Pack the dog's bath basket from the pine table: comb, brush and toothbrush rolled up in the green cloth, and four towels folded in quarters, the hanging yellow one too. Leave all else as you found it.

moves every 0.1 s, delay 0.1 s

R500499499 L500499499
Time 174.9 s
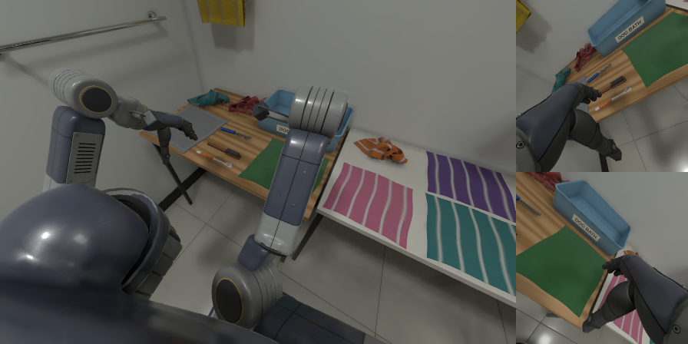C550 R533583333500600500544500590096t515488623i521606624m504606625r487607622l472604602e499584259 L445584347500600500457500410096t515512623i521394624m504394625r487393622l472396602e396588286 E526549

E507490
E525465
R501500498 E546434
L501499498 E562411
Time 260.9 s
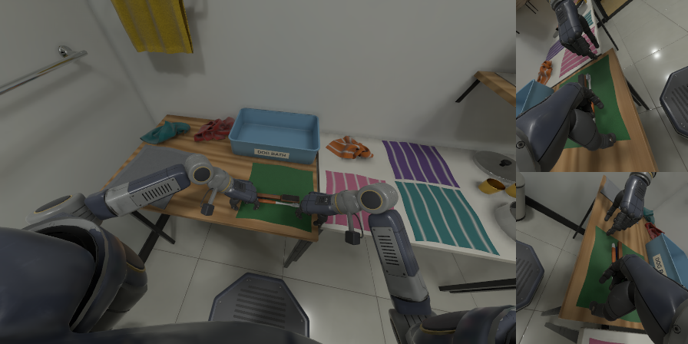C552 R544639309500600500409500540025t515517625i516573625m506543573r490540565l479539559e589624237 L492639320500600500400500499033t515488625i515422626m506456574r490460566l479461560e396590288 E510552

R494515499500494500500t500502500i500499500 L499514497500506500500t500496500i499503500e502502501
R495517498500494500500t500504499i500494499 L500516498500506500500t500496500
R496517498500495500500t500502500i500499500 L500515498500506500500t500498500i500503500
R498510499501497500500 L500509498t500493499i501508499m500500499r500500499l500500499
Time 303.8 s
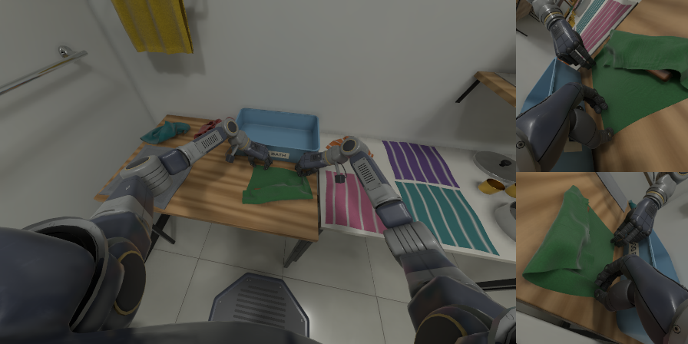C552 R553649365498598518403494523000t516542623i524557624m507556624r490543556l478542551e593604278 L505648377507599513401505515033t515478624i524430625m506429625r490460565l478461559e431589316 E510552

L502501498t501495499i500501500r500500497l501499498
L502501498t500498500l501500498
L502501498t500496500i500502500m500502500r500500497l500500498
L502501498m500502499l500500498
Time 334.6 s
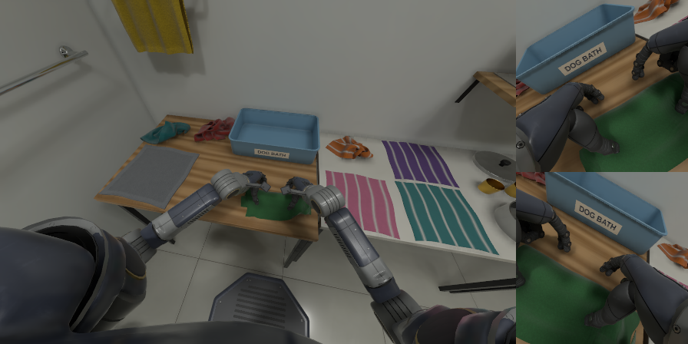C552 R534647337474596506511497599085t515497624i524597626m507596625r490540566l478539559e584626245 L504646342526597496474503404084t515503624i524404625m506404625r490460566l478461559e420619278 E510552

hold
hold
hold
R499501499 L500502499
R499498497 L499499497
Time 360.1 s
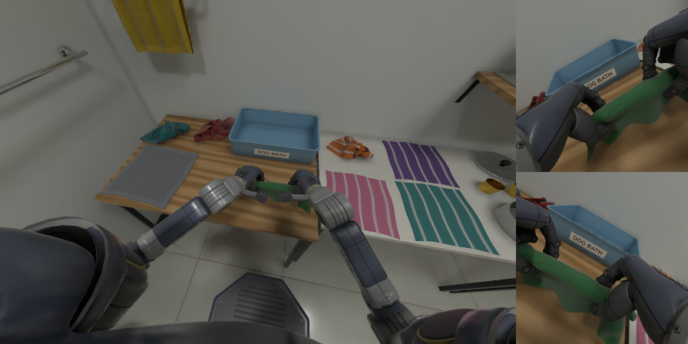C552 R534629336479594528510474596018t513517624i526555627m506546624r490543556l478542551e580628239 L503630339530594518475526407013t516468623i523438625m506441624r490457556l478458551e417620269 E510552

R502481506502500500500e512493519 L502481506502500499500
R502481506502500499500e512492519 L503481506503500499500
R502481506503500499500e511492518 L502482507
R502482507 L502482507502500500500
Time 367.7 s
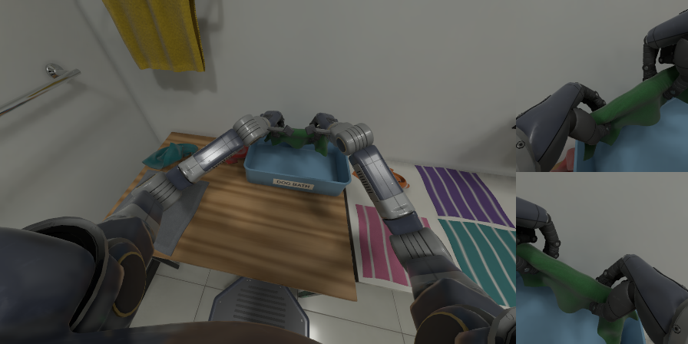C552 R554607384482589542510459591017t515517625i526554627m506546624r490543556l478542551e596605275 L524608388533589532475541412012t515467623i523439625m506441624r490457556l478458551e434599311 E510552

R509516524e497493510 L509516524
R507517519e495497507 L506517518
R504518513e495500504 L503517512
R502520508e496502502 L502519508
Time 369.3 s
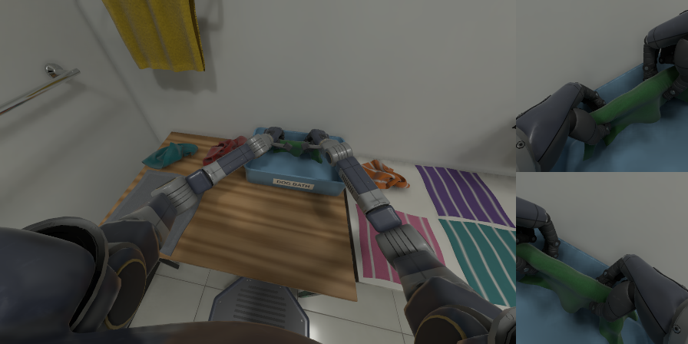C552 R559636397482589542510459591017t516517625i526554627m506545624r490543556l478542551e590607277 L528637401533589533476541412012t515467623i523439625m506441624r490457556l478458551e444603310 E510552

R500499499 L500499499
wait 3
R499498498 L499498499
hold
R499499499
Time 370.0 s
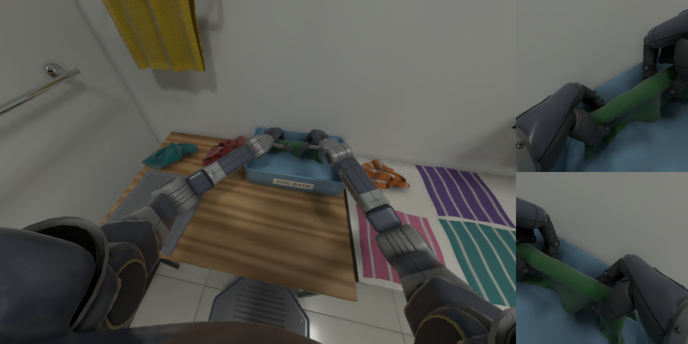C552 R559636397482589542510459591017t516517625i526553627m506545624r490543556l478542551e590608277 L528637401533589533476541412012t515467623i523439625m506441624r490457556l478458551e444603310 E510552

hold
hold
hold
R498499493 L499499494
R497500488501499500500 L498499489
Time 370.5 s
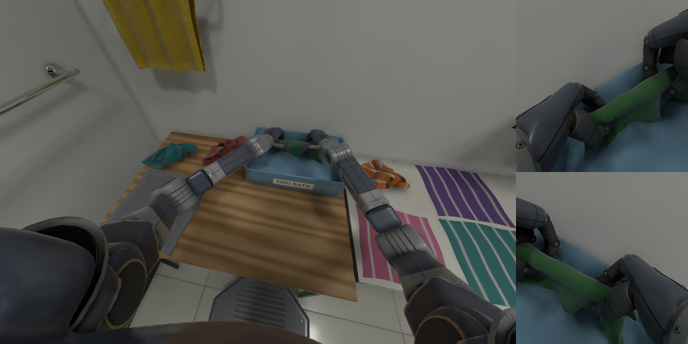C552 R559636398482589542510459591017t516517625i526553627m506545624r490543556l478542551e590608277 L528637401533589533476541412012t515467623i523439625m506441624r490457556l478458551e444603310 E510552

R497501486 L498500487501500500500
R498500487501500499500 L498500487
R498501487501500499500e501506491 L498501488
R497501488e502504491 L497501488
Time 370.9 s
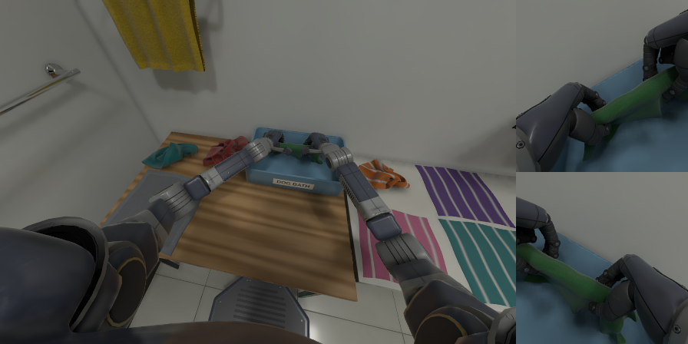C552 R558636393482588543510458590017t516517625i526553627m506545624r490543556l478542551e590611273 L527637396533588534476542413012t515467623i523439625m506441624r490457556l478458551e442607306 E510552

R497502488499499500500 L498503487499500500500
R497503488497499500500 L498503488497500500500
R498504488495499501500 L498503489495501501500
R497504489495499501500 L497503489495501501500
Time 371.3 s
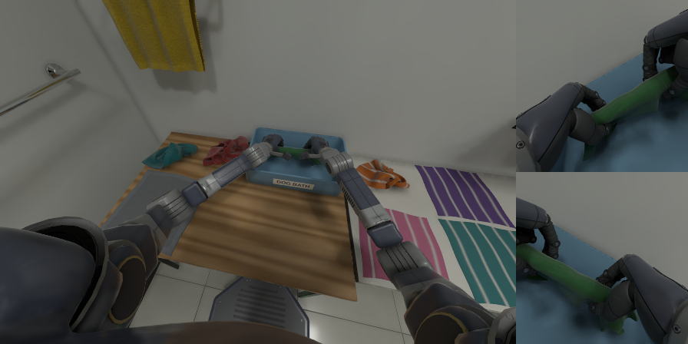C552 R557637388482589542510459591017t517517625i526553627m506545624r490543556l478542551e590614269 L527639391533589532476541412012t515467623i523439625m506441624r490457556l478458551e441610303 E510552

R497505489496499500500 L497504489496500501500
R497506489496500500500 L498506489496500501500
R498503493497500500500 L499503493497500501500
hold
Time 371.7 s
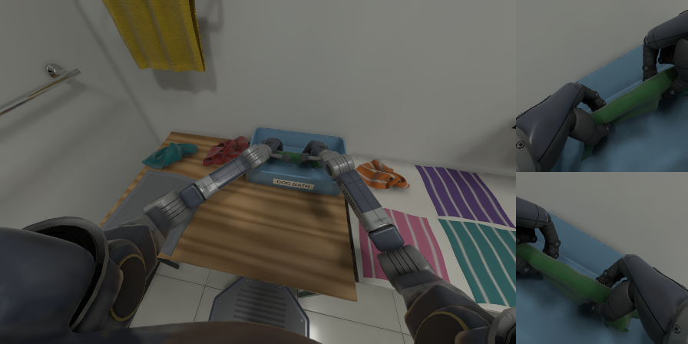C552 R556640383481591536510466593017t517517625i526553627m506545624r490543556l478542551e590615267 L525641386532591526475534410012t515467623i523439625m506441624r490457556l478458551e439610302 E510552

R500499499500499500500
hold
hold
hold
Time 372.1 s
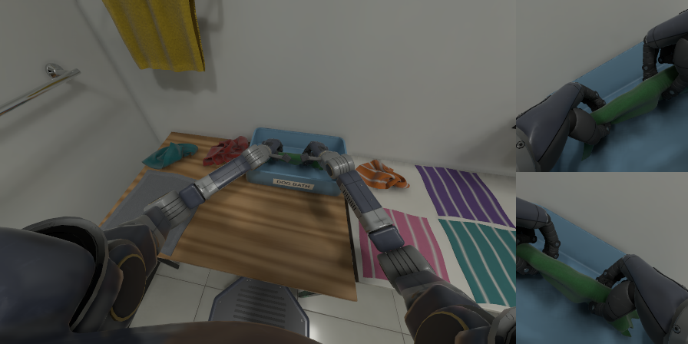C552 R556640383480592535510467594017t517517625i526554627m506545624r490543556l478542551e590614267 L525642386531592525475533409012t515467623i523439625m506441624r490457556l478458551e439610302 E510552

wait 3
R499501495498500500500 L499500496498500500500
R498502492496500501500 L498501492496500501500
R497502490495499501500 L498502490495500501500
R498503490495499500500 L498502490494500501500
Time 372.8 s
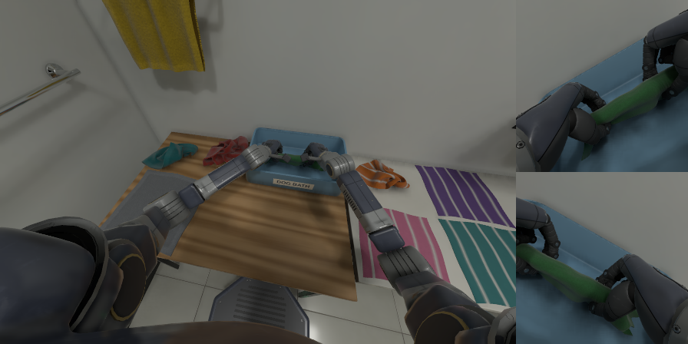C552 R556641381479593531511471595017t516517625i526553627m506545624r490543556l478542551e591615267 L525642384530593521475529408012t515467623i523439625m506442624r490457556l478458551e439610302 E510552

R498503490495500501500 L498502490494500501500
R498503489494500501500 L498502490495500501500e497497503
R498504488493499501500 L497502488493500501500
R498505487491499501500 L497502488492500502500
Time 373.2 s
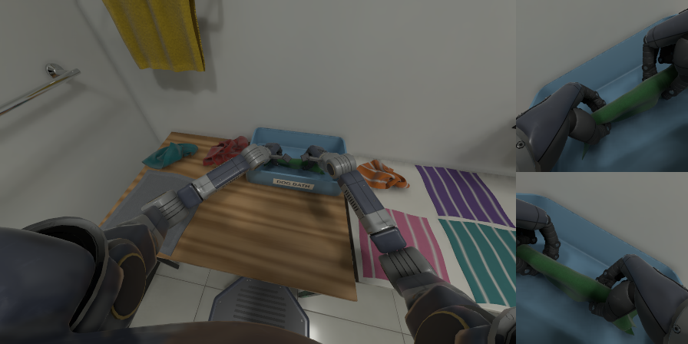C552 R555642376478595523511479597017t516518625i526554627m506546624r490543556l478542551e591614266 L524644379529595513475521406012t515467623i523439625m506442624r490457556l478458551e438610303 E510552

R498505488491500501500 L498502488491500502500
R497505488491500502500 L498502489491500502500
R497506489492499502500 L498502490492500502500
R498506490493499501500 L499502491494501501500
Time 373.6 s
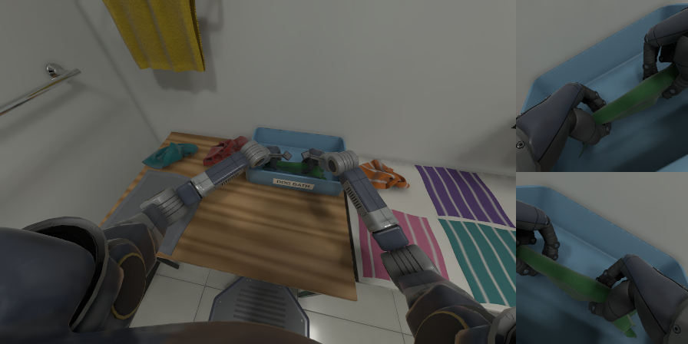C552 R554643371475596511511491599017t516517625i526554627m506546624r490543556l478542551e592613267 L523645374527596501474508404012t515468623i523439625m506442624r490457556l478458551e437608304 E510552

R498507491494500501500e503496503 L499502493494500501500
R498508492494500501500 L499502494494500501500
R498508492493499501500 L499502495494500501500
R498509493493499501500 L499501496495500501500
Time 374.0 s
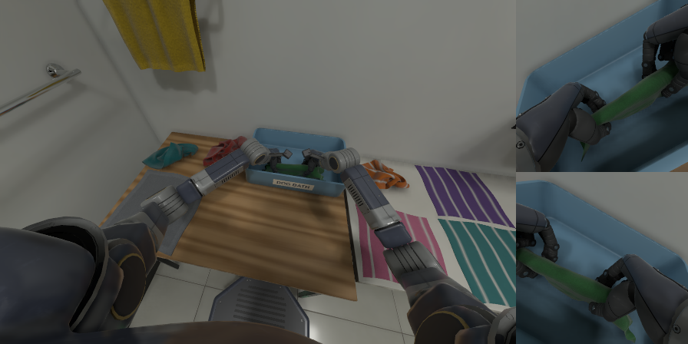C552 R554644369474596504512499599018t516517625i526553627m506547624r490543556l478542551e594612269 L523646371525596493474500403013t515468623i523439625m506442623r490457556l478458551e438608305 E510552

L499501497
hold
L500501499
hold
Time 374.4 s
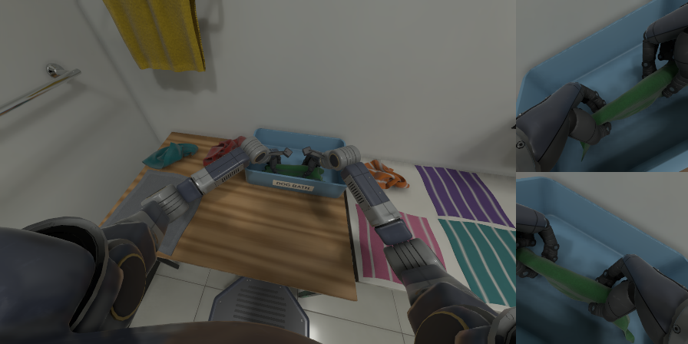C552 R553644368473596500511503599019t516516625i526553627m506547624r490543556l478542551e594611270 L523646370525596490474496403013t515468623i523439625m506442623r490457556l478458551e438607306 E510552

R499508496
hold
hold
hold
hold
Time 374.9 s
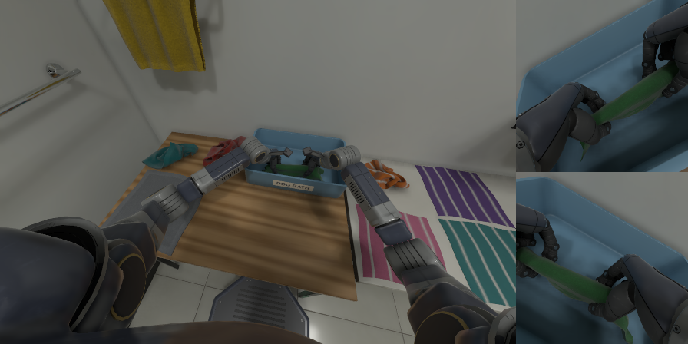C552 R553644368473596500511503599019t516516625i526553627m506547624r490543556l478542551e594611270 L523646370525596489474496403012t515468623i523439625m506442623r490457556l478458551e438607306 E510552

hold
R499504498 L500500500
R499500500 L499499500
R499500500
hold
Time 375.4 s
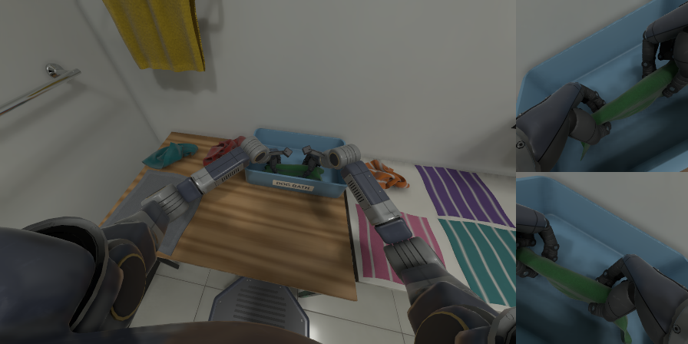C552 R553643368473596499511504599019t516516625i526553627m506547625r490543556l478542551e594610271 L522645370525596489474496404012t515467623i523439625m506442623r490457556l478458551e438607306 E510552

hold
hold
R500500498500500500500i496490497m500498499
Rt500516498i498498499m501505500r500498504l500499501 L500500500
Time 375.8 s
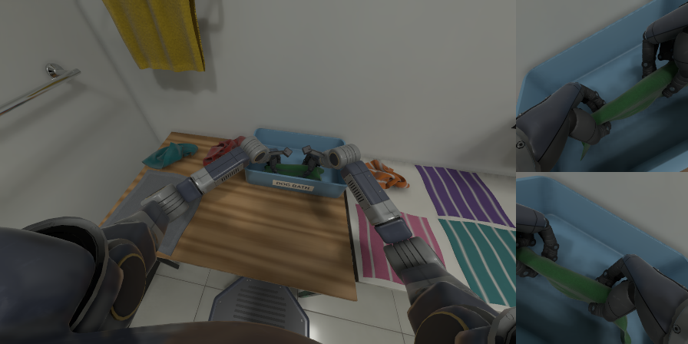C552 R553643368473596499511504599019t516516625i526553627m506546625r490543556l478542551e594610271 L522645370525596489474496404012t515467623i523439625m506442623r490457556l478458551e438607306 E510552

R499500497t499508499i499511499m501519501r500496505l501499504 L500500501t500497500i500501500m500498501r500501502l500501501
Rt499514500i499507499m500515501r500499505l501498505 Lt500503501i500497501m500494502r500501504l501501503
Rt499504499i498515498m500519500r500500503 L500499501t500511502i500490501m500487502r500503507l501502507
R500498499t500497500i499519497m500514500r500500503 Lt500512501i500490500r500502507l500501504
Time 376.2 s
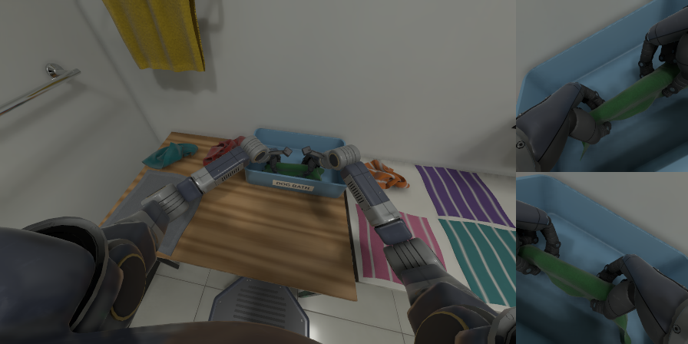C552 R553644367473596499511504599023t515524625i525562626m506562626r490541562l479540555e594610270 L522645370525596489474496404016t515468624i523437625m506438625r490458559l478459553e438607306 E510552

Rt500494499i498518496r500500504l500500502 Lm500493500r500501505
Rt500495500i499507499r500500503 Lt500503500l500500502
Ri500498502r500500502l500500502 Lr500500502
Rt500497500i501498502m500503500 Lt500502500i500497500m500497500r500500501
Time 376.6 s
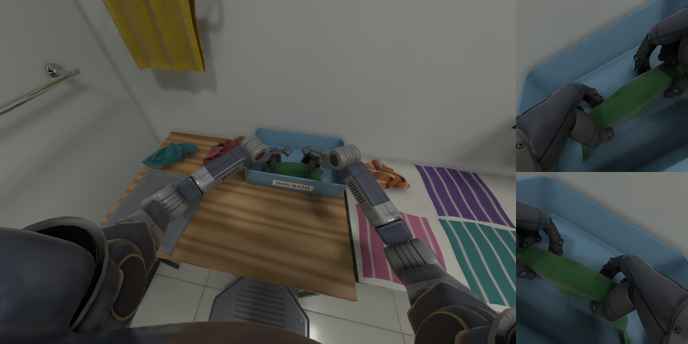C552 R553643367473596499511504599043t515519624i523580624m507575625r490540565l478540558e594610270 L522645371525596489474496404036t515479625i523428625m506428625r490460565l478460557e438606306 E510552

Ll500500501
Rl500499501 Li500498500
Lt500501500
Rt500497500i500502500m500503500 Lt500503500i500498500m500497500
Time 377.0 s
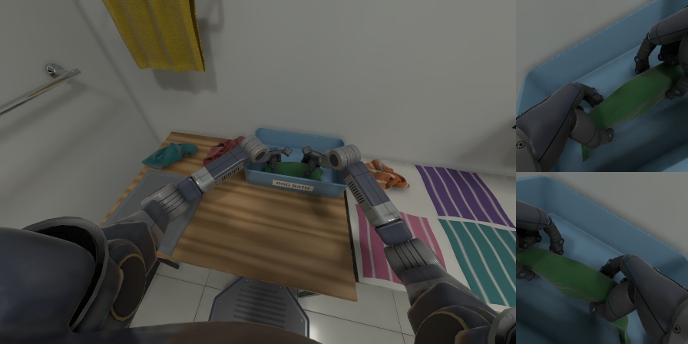C552 R553643367473596499511504599046t515517624i524578625m507577625r490540566l478539559e594610270 L522645371525596489474496404040t515481624i524425625m506426625r490460566l478460559e438606306 E510552

L500499500t500503500l501501501
Li500498500
hold
Rt500497500i500503500m500502500 Lt500503500i500497500m500497500
